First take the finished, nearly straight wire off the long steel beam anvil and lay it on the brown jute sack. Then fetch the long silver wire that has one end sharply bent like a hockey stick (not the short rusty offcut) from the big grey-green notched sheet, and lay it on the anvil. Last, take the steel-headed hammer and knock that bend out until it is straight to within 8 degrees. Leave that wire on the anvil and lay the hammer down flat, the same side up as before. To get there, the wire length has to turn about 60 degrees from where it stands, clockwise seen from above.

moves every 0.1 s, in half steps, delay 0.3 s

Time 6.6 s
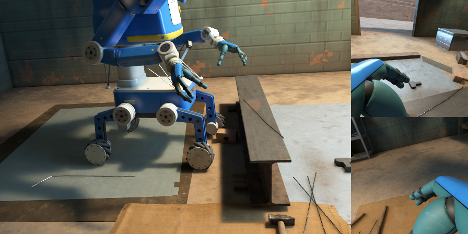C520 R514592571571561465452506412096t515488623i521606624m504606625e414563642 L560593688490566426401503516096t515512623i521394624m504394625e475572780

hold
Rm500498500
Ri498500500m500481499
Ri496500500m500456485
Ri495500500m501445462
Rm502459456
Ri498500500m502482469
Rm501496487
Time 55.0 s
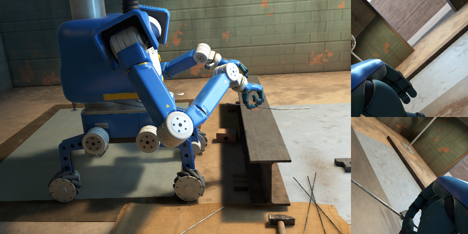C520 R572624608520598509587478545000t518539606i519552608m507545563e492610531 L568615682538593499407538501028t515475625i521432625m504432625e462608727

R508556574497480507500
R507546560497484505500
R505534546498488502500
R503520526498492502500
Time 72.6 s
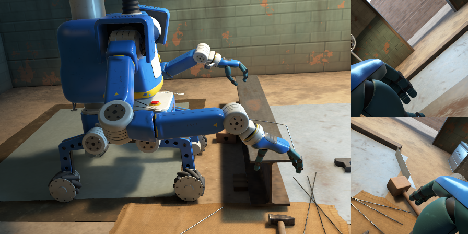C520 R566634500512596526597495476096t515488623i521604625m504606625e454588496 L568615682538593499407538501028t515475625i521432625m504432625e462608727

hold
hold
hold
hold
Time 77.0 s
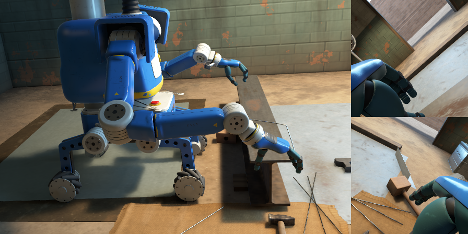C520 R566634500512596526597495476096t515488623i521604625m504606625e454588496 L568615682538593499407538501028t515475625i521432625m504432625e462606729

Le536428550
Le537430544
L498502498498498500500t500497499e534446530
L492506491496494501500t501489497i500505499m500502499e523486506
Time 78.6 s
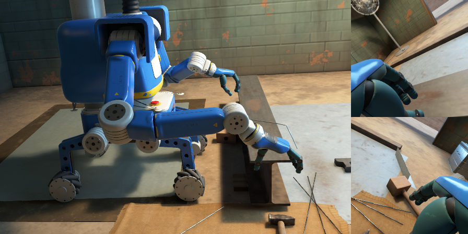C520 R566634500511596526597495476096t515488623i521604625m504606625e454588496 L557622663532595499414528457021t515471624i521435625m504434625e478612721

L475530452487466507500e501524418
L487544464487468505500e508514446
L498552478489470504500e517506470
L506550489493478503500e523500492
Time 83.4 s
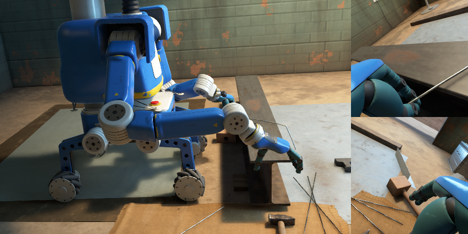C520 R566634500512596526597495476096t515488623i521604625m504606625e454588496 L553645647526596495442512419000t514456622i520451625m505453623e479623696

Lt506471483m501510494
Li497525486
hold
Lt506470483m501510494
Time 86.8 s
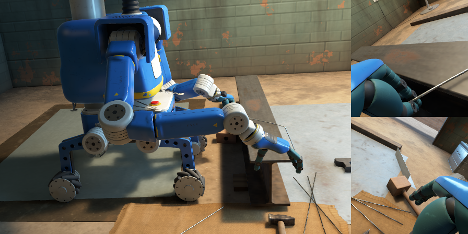C520 R566634500512596526597495476096t515488623i521604625m504606625e454588496 L553645647526596495442512419000t514455622i521452625m505454624e479623696

Lt500506501i501487501m500491500
Lm500490501
Lt501505501i501489500m500491501
Lt501503501i500497499m499494501
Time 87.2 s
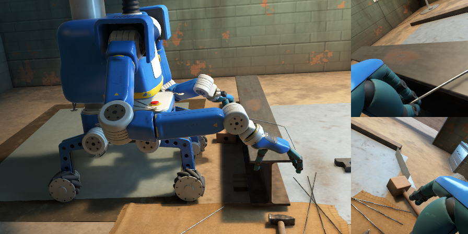C520 R566634500512596526597495476096t515488623i521604625m504606625e454588496 L553645647526596495442512419000t514459622i521450625m505452624e479623696

Lt501503501
hold
hold
hold
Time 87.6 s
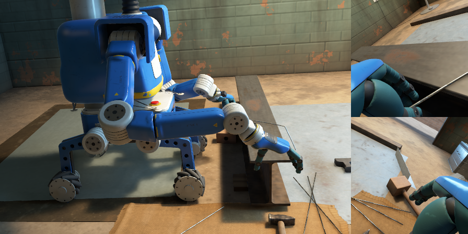C520 R566634500512596526597495476096t515488623i521604625m504606625e454588496 L553645647526596495442512419011t515465624i521438626m505441625e479623696

L500500500500500502500
L500496500503500507500
L500494498507500513500
L500494498507500515500
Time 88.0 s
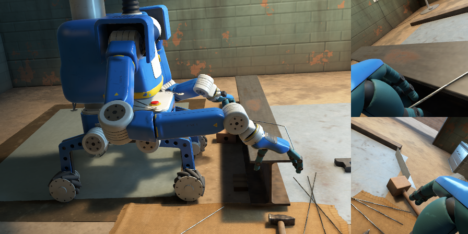C520 R566634500512596526597495476096t515488623i521604625m504606625e454588496 L553645647526596495442512419013t515467624i521439625m504439625e479623696

L500498500506500511500
hold
hold
hold
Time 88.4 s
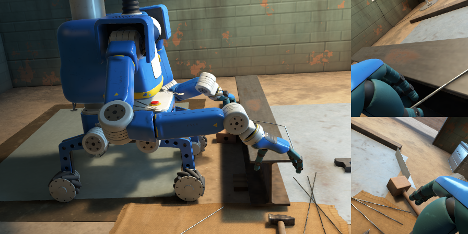C520 R566634500512596526597495476096t515488623i521604625m504606625e454588496 L553644647520598498441510420013t515467624i521439625m504439625e482623693

hold
hold
hold
hold
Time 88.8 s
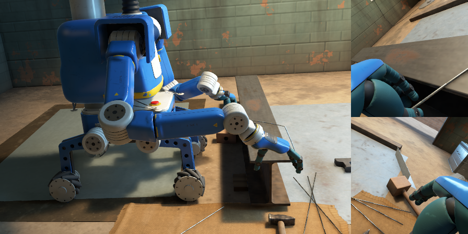C520 R566634500512596526597495476096t515488623i521604625m504606625e454588496 L553644647517599500441510420013t515467624i521439625m504439625e483623693

hold
hold
hold
hold
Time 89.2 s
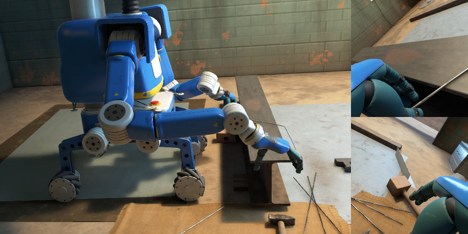C520 R566634500512596526597495476096t515488623i521604625m504606625e454588496 L553644647517599500441510420013t515467624i521439625m504439625e483623693

hold
hold
hold
Lt500495500i500505500m500505500
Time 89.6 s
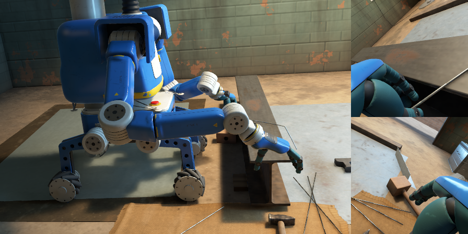C520 R566634500512596526597495476096t515488623i521604625m504606625e454588496 L553644647517599500441510420013t515467624i521439625m504439625e483623693

hold
Lt500495500i500505500m500505500
Lt500496500i500506500m500505500
Lt500496500i500506500m500505500
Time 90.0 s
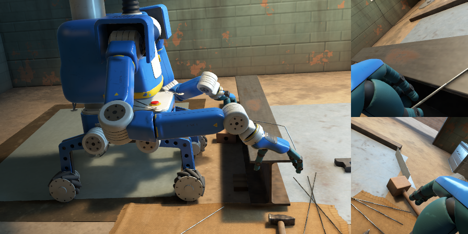C520 R566634500512596526597495476096t515488623i521604625m504606625e454588496 L553644647517599500441510420011t515466624i521440626m504440625e483623693

Lt500499499i500502499m500501499
L500504502t501490496i499505497m501502498
Lt502481492i499509495m501504497
Lt503477490i499513494m501507496
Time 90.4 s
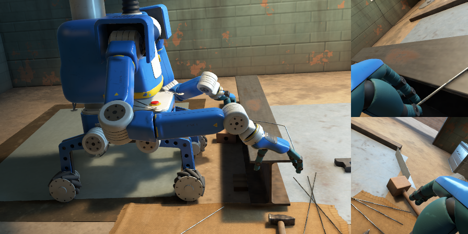C520 R566634500512596526597495476096t515488623i521604625m504606625e454588496 L553644647517599500441510420001t515462625i521446626m504446626e483623693

hold
L498502500t502486494m500505498
Lt503486494
Lt501503503i500501501m499501502
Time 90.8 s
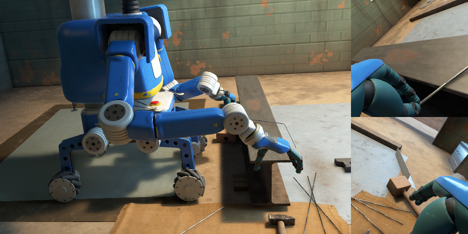C520 R566634500512596526597495476096t515488623i521604625m504606625e454588496 L553644647517598500441510420000t515454622i521449624m505448624e483623693

Lt502503502i499500500m500499501
L500500500t502499500i499504499m500501500
L500502500t502494498i499507498m500503499
Lt502493498
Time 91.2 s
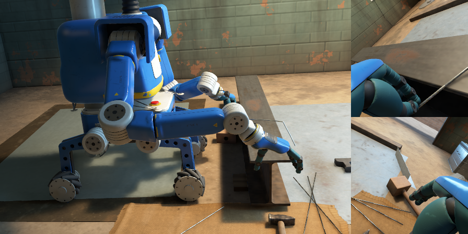C520 R566634500512596526597495476096t515488623i521604625m504606625e454588496 L553644647517599500441510420000t514455622i521448625m504449625e483623693

Lt502492497i500508497
Lt502491497i500508497m501503499
Lt502490496i499509496m501504498
Lt502489496i499509496
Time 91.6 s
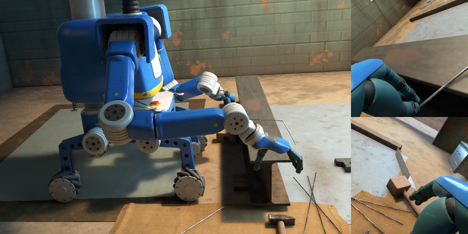C520 R566634500512596526597495476096t515488623i521604625m504606625e454588496 L553645647517599500441510420000t514456623i521448626m504450625e483623693

Lt502488496i499510496
Lt503487495m500504497
Lt503486494i498511495m500505497
Lt503486494i498512495
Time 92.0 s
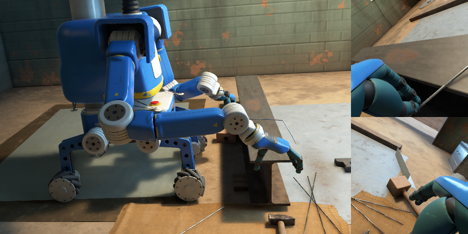C520 R566634500512596526597495476096t515488623i521604625m504606625e454588496 L553645647517599500441510420000t514455623i521449625m504450625e483623693

Lt503485494
Lt503484493i498513494m501506497
Lt503487495i497511496m501505498
Lt502492497i498507497m500503499
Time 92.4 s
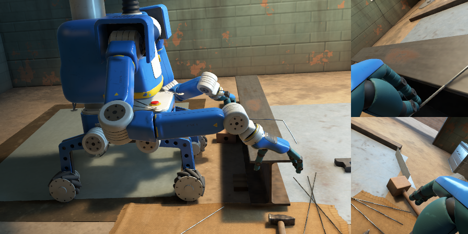C520 R566634500512596526597495476096t515488623i521604625m504606625e454588496 L553645647517599500441510420000t514454623i522449625m504450625e483623693

Lt502493498
hold
Lt503491497i499509497m500504498
Lt503490496
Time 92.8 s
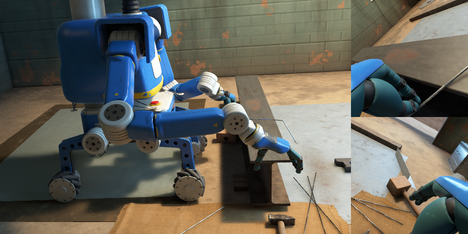C520 R566634500512596526597495476096t515488623i521604625m504606625e454588496 L553645647517599500441510420000t514454623i521448626m505450625e483623693

hold
Lt502492497
Lt502491497
hold
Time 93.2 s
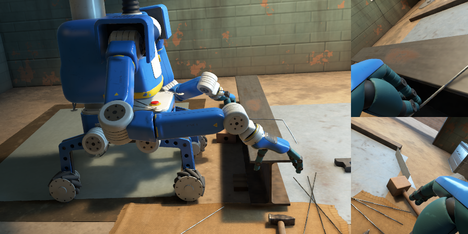C520 R566634500512596526597495476096t515488623i521604625m504606625e454588496 L553645647517599500441510420000t514455623i522448626m504450625e483623693

Lt503490496i499509496m501504498
hold
Lt503489496i498510496
Lt503484494i498513495m501506497
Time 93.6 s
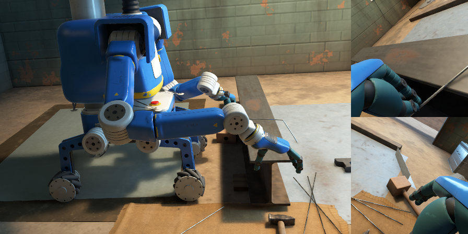C520 R566634500512596526597495476096t515488623i521604625m504606625e454588496 L553645647517599500441510420000t514455624i522449626m504450625e483623693

Lt503483493i498514494
Lt503487495i498511495m500505497
Lt503482492i496514494m500508496
Lt503487494i496510495m500506497
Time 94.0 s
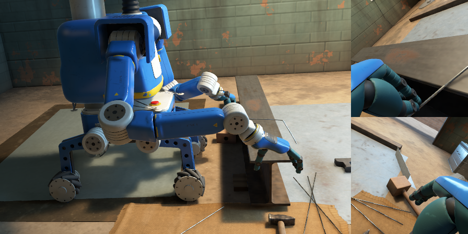C520 R566634500512596526597495476096t515488623i521604625m504606625e454588496 L553645647517599500441510420000t514454623i522449626m504450625e483623693

L498500502t502493497i498508497m500504498
L498496502t502500500i499503499m500501500
L500492500t502499500
L500488500t502498499m501501499
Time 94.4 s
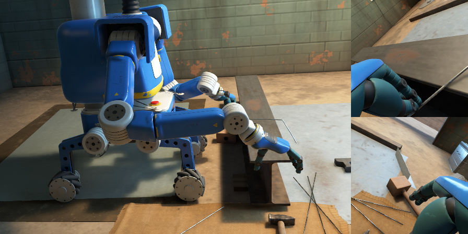C520 R566634500512596526597495476096t515488623i521604625m504606625e454588496 L553645647517599500441510420000t513453623i522450626m504450625e483623693

L502486500t502497499
L509482496500504500500t502496499i499505498m500502499
L517480493500508500500t502494498i499507497
L524476489500510500500t502493497m500503498e522498488
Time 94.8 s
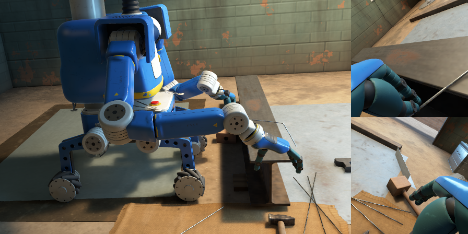C520 R566634500512596526597495476096t515488623i521604625m504606625e454588496 L553643647517599500441510420000t514455624i521449626m504450626e483623693

L523478492500510500500t502492497i499507497e513500481
L515486493t502495499i499505498m501502499
L506494499t502499500i500503499m500501500
Li500503499
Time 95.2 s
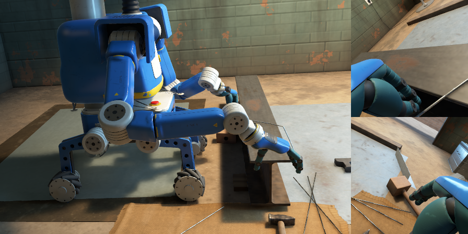C520 R566634500512596526597495476096t515488623i521604625m504606625e454588496 L556639646517599499438510423000t513455623i521449626m504450625e486623692

Lt501500499i500502499m500501499
hold
Lt501499499
hold
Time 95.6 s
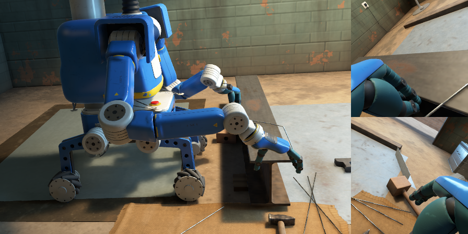C520 R566634500512596526597495476096t515488623i521604625m504606625e454588496 L558637645517599499435510424000t514456624i522448626m504449626e487623690

hold
hold
Li500502500
hold
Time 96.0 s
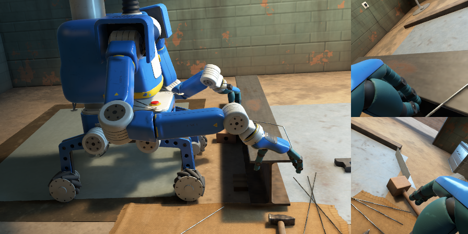C520 R566634500512596526597495476096t515488623i521604625m504606625e454588496 L558637645517599499435510424000t514456623i522448625m504449625e487623690

hold
hold
Li500502499
hold
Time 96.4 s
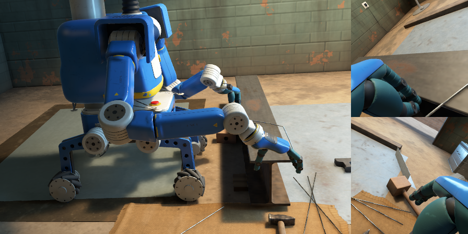C520 R566634500512596526597495476096t515488623i521604625m504606625e454588496 L558637645517599499435510424000t514456623i522448626m504449625e487623690

Lt500499499
hold
hold
hold
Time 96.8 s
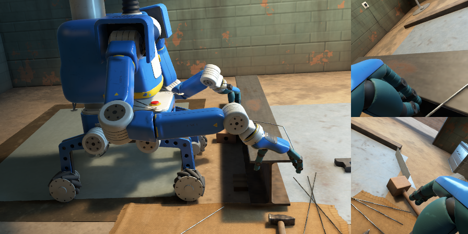C520 R566634500512596526597495476096t515488623i521604625m504606625e454588496 L558637645517599499435510424000t514456623i522449626m504450625e487623690

hold
hold
hold
hold
